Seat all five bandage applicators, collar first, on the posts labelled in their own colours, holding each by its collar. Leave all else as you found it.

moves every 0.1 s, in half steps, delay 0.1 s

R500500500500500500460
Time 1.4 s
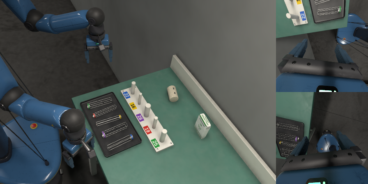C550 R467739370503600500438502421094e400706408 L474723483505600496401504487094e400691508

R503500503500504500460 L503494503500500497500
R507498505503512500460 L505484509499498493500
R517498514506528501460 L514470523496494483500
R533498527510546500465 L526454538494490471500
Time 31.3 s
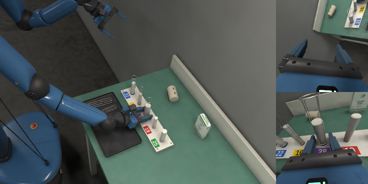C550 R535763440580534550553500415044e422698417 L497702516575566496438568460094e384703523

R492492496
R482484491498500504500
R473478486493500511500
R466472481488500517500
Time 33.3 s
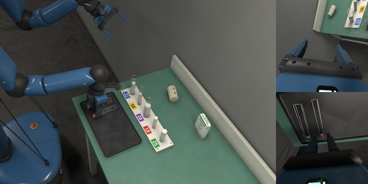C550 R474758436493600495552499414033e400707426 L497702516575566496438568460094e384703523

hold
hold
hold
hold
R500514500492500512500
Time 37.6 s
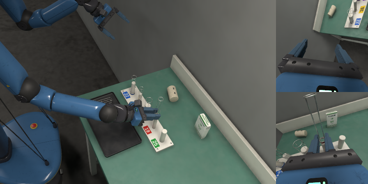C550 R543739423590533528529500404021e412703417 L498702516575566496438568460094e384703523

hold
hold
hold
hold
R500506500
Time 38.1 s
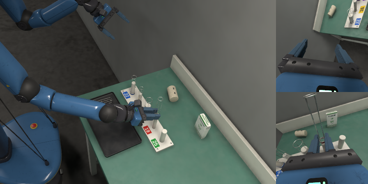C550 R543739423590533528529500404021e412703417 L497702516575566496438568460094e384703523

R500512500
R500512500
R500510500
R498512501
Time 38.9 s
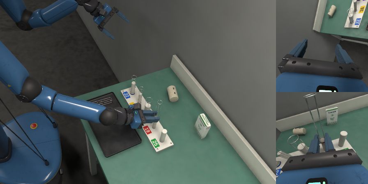C550 R543745423590533528529500404021e414703417 L497702516575566496438568460094e384703523

R500542500
R500544500
R500546500
R500542500
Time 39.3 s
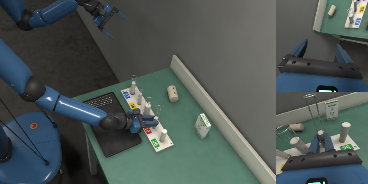C550 R543756423590533528529500404021e419700416 L497702516575566496438568460094e384703523

R498538501
R497528500
R499516498
R500506500
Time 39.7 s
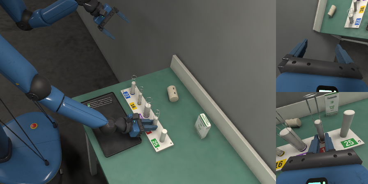C550 R543762423590533527529500404021e425697415 L497702516575566496438568460094e384703523

hold
R500500500
hold
hold
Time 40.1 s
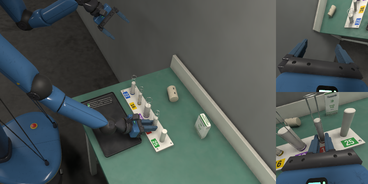C550 R543762423590533528529500404021e425696415 L497702516575566496438568460094e384703523

R500498500500500500514
hold
hold
hold
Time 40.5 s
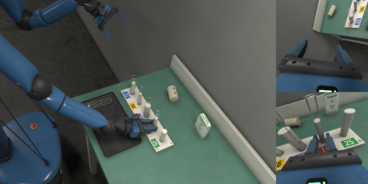C550 R543762423590533528529500404035e425696415 L497702516575566496438568460094e384703523

hold
hold
R490494498
R478486495
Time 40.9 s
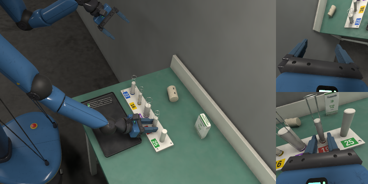C550 R542762423590533528529500404035e423698415 L497702516575566496438568460094e384703523

R465476493
R455470493500498503500
R452478501496496511500
R455490511491496518500
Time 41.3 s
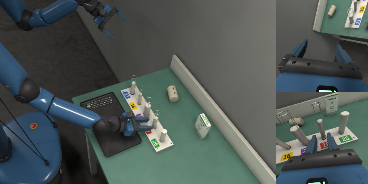C550 R533757422588537528531500405035e408705417 L497702516575566496438568460094e384703523

R454496517489496522500
R444500523489496527500
R436502527486496533500
R429502530482494538500
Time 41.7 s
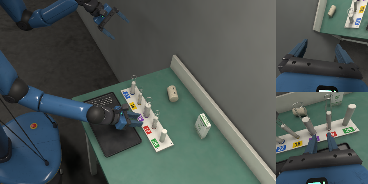C550 R523757426580554527534498406035e400707419 L498702516575566496438568460094e384703523

R411500537480492548500
R395500543476492556500
R388502546475492560500
R386502548473490561500
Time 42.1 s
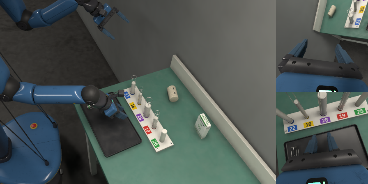C550 R499756435548586517540496409035e391709422 L497702516575566496438568460094e384703523

R386502548474490563500
R391502547476490562500
R401502543478490555500
R414504537481492547500
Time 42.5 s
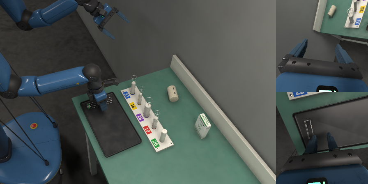C550 R476757445507600501547497412035e394709426 L497702516575566496438568460094e384703523

R439504527487494534500
R464504517492496522500
R485502510
R495502504501498504500
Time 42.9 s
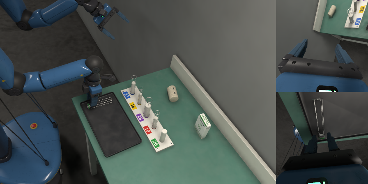C550 R467757449491599494550499413035e397708428 L497702516575566496438568460094e384703523

hold
hold
hold
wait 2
R497512500493500511500
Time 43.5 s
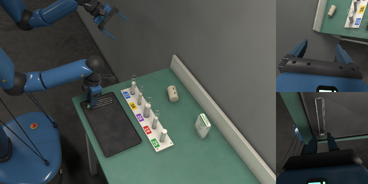C550 R467758449490599494550500414035e397708428 L497702516575566496438568460094e384703523

R496526498486500524500
R496532498485500526500
R496532498487500521500
R496524498492498515500
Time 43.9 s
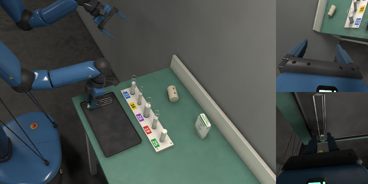C550 R466764448472595484550500414035e406705432 L497702516575566496438568460094e384703523

R496514498496500508500
hold
hold
R500500500500500500488
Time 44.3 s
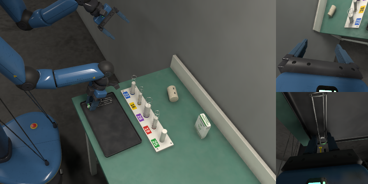C550 R465766448469593482550500414035e408704432 L497702516575566496438568460094e384703523

hold
hold
hold
hold
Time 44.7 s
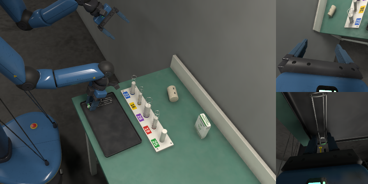C550 R465766448469593482550500414028e408704432 L497702516575566496438568460094e384703523

hold
hold
R500498500500500500495
hold
hold
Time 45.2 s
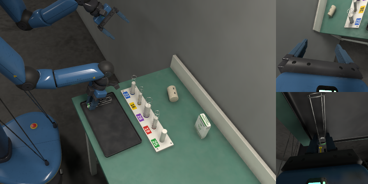C550 R465766448469593482550500414027e408704432 L497702516575566496438568460094e384703523

hold
R503492497500500497500
R509482495502500496500
R525464487505500488500
R546448477511502478500
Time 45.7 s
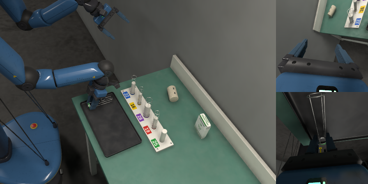C550 R467763447471594483550500414027e408705431 L497702516575566496438568460094e384703523

R570438465517502468500
R588430456520502458500
R598426452521504454500
R603426451523504452500
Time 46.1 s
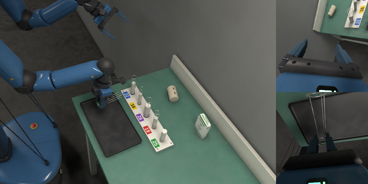C550 R484749439498600497548498413027e408705426 L497702516575566495438568460094e384703523

R606424449523504450500
R604426450523504450500
R604428450524504451500
R604430450524504451500
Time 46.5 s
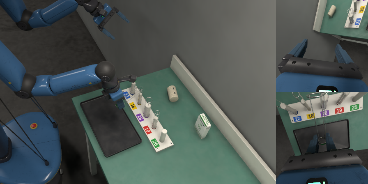C550 R507733428534593514545497411027e412704420 L497702516575566495438568460094e384703523

R604444450523504450500
R605460452525504448500
R605476452526504450500
R603490451524506451500
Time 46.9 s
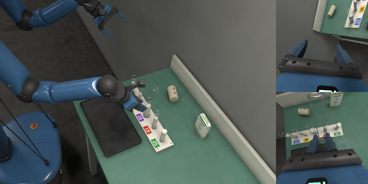C550 R527722419562574527542498409027e415702415 L497702516575566496438568460094e384703523

R591500456521506454500
R577504462519504461500
R554506471514504473500
R533508483507504484500
